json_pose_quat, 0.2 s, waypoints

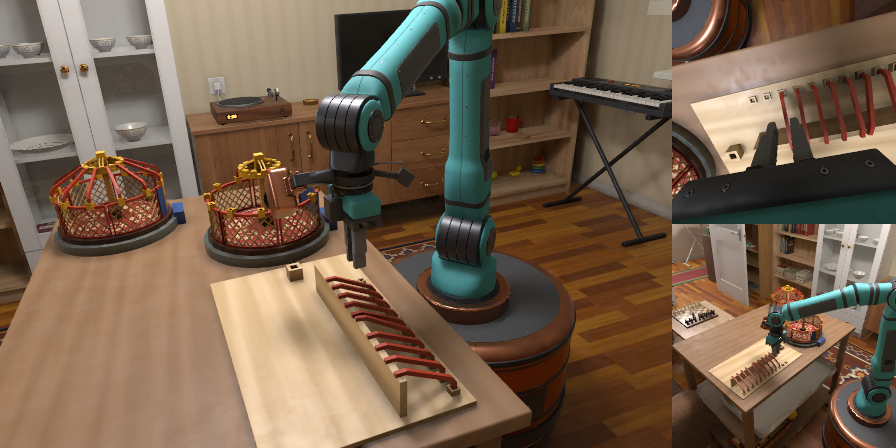R 653 -30 97, -1 0 -100, 66 75 -1, 18. Base. Camera 1317 313 489, -80 -45 -40, -47 88 -6
{"arm": {"position": [0.653, -0.030, 0.097], "rotation": [0.004, -0.355, -0.935, 0.004], "gripper": 0.018}, "base": [0.000, 0.000, 0.000]}

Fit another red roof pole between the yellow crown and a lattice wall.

{"arm": {"position": [0.653, -0.029, 0.086], "rotation": [0.003, -0.354, -0.935, 0.001]}}
